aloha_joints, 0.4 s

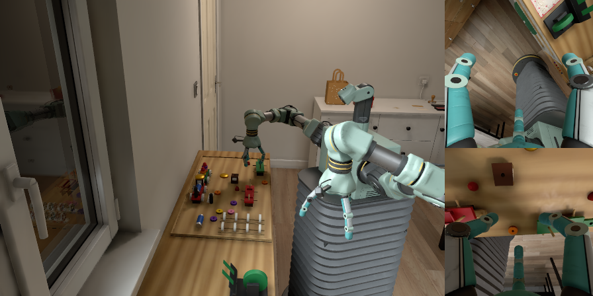R joints 122 95 -114 124 -129 121 -47, 297 -473 903, -1 1 -100, -82 -58 0, 75, tips 0 -46 147, 39 22 147, -40 23 146. L joints 149 65 -118 104 -116 142 -48, 363 398 1132, 0 0 -100, 85 -52 0, 142, tips 0 82 147, 71 -41 147, -71 -41 147. Torso joints 292. Base. Camera 874 1134 1697, -23 -89 -39, -97 25 0
[2.599, 1.142, -2.060, 1.823, -2.027, 2.474, -0.844, 1.00, 0.000, 0.082, 0.147, 0.071, -0.041, 0.147, -0.071, -0.041, 0.147, 2.128, 1.661, -1.998, 2.159, -2.252, 2.109, -0.827, 0.53, 0.000, -0.046, 0.147, 0.039, 0.022, 0.147, -0.040, 0.023, 0.146, 0.292, 0.000, 0.000, 0.000]

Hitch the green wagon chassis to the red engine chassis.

[2.598, 1.141, -2.059, 1.824, -2.027, 2.473, -0.843, 1.00, 0.000, 0.082, 0.147, 0.071, -0.041, 0.147, -0.071, -0.041, 0.147, 2.047, 1.795, -1.862, 2.051, -2.367, 2.221, -1.845, 0.53, 0.000, -0.047, 0.147, 0.039, 0.023, 0.147, -0.040, 0.023, 0.146, 0.292, 0.000, 0.000, 0.000]
